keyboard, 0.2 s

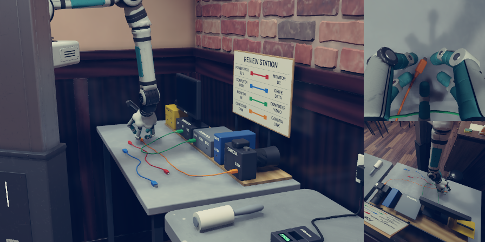R -184 505 1802, -21 78 60, 98 20 8, 42, tips 0 -30 147, 28 -9 146, 17 24 147, -17 23 146, -27 -9 146. Base. Camera 550, 0 24 97, 100 1 0

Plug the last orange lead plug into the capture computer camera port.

> a2 f9 w8
